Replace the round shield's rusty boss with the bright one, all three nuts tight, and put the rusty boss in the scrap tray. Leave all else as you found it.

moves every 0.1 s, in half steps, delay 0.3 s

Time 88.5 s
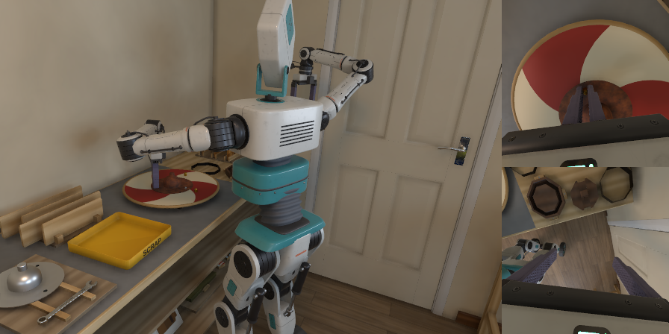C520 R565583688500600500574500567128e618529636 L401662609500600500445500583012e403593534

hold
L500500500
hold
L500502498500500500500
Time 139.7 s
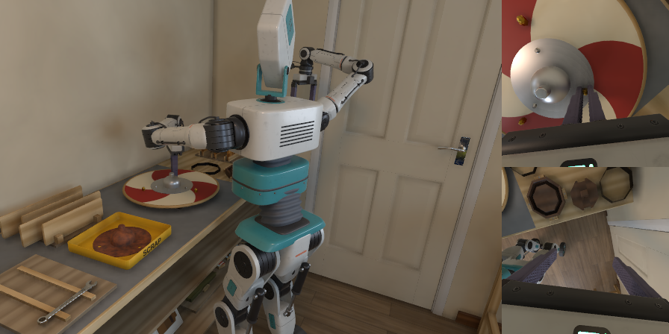C520 R565583688500600500574500567128e618529636 L416662638500600500482500598012e415590563

L500500500500616500500
L500500500500616500500
L500500498500616502500
L500500498500616502500
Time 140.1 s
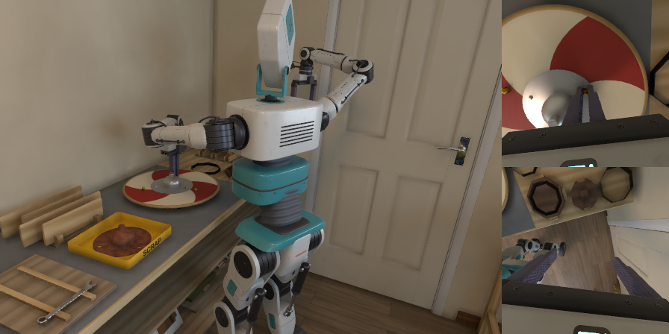C520 R565583688500600500574500567128e618529636 L416662638500600500555500584012e415589563

L500500498498616500500
L500500498498616500500
L500500498500616500500
L500500498500616502500
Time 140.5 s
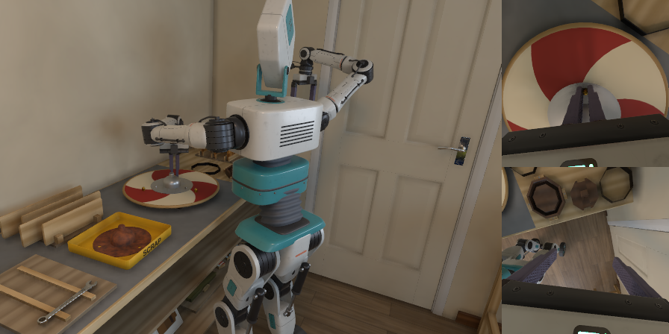C520 R565583688500600500574500567128e618529636 L416662638500600500600500501012e415587564

L500500498500616502500
L498500499500616500500
L498500499500616502500
L498500499500616502500
